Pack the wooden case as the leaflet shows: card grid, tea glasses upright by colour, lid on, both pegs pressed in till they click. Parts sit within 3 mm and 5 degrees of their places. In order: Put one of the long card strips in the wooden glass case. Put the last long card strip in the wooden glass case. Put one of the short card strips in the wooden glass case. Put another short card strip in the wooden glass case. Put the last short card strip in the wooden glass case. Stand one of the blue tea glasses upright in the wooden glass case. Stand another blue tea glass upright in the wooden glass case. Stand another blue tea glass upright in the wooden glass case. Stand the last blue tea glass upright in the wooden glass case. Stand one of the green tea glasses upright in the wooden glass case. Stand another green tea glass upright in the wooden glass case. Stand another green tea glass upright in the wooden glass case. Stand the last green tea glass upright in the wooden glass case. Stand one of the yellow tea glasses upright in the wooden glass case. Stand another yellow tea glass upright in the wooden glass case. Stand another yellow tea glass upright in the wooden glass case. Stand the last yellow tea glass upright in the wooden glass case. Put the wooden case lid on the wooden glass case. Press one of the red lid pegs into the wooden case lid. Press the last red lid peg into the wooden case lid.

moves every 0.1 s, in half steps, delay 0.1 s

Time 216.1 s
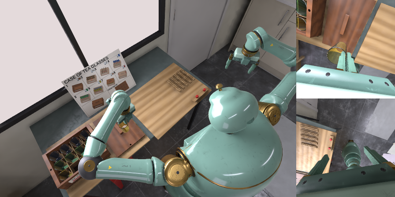C559 R621696406500600500594500466110e684671384 L465723345496600495571507570005e442673277

L406500442498470502500
L406500440498472502500
L408500440500472502500
L408500440500470502500
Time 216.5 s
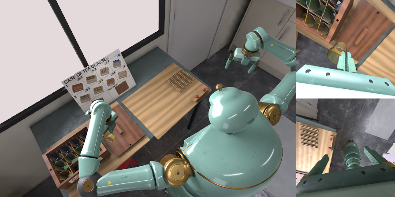C559 R621696406500600500594500466110e684671384 L442723331497600493552507585005e443678262

L408500438498470502500
L408500438498470500500
L408500438500472502500
L408500438500472502500
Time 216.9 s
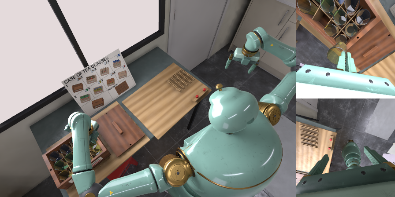C559 R621696406500600500594500466110e684671384 L425723320499600493534507594005e445681254

L410502440498476502500
L412504442498482502500
L425506450500488502500
L444508460
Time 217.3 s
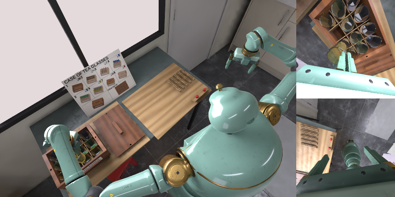C559 R621696406500600500594500466110e684671384 L402723305501600493515507599005e445682252

L467510474498498504500
L485510490
L496508498
L500504500500500500500
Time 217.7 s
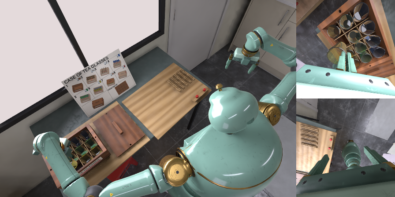C559 R621696406500600500594500466110e684671384 L394725299499600492512508599005e445683253

L500502500
hold
hold
hold
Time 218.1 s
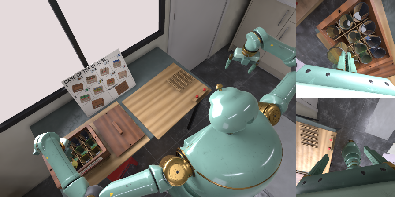C559 R621696406500600500594500466110e684671384 L394726300500600492512508599005e445683253

L500522496
L498550496498498500500
L498570496
L500580498
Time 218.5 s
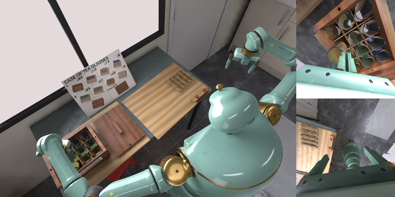C559 R622696406500600500594500466110e684671384 L394732299500600492511508599005e445684252

L500576500
L500564500
L500542500
L500524498
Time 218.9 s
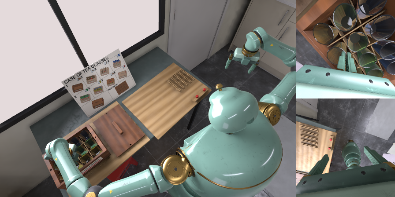C559 R621696406500600500594500466110e684671384 L394750299500600491511509599005e445686253

L502510498
hold
hold
L500498500
L500498500500500502513
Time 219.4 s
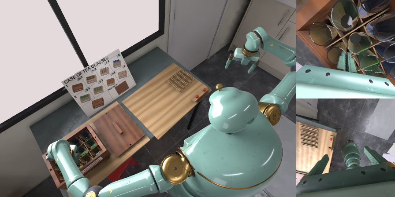C559 R621696406500600500594500466110e684671384 L394752299500600491511508599005e445687252

hold
L500498500500500500500
hold
L500496498
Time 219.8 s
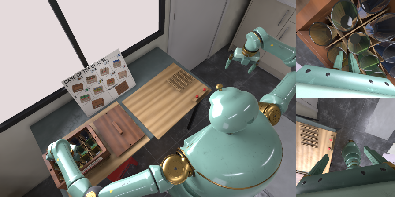C559 R622696406500600500594500466110e684671384 L394752299499600491511509599018e445687252

L502476498
L506454505
L525446527500504500500
L547450549500510498500
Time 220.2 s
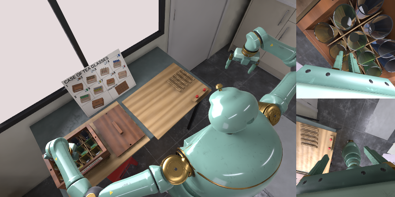C559 R621696406500600500594500466110e684671384 L394747300499600492511508599018e445686252

L560466565502520498500
L565484569502530498500
L567494569502534498500e494488521
L565498569504536498500e491488525
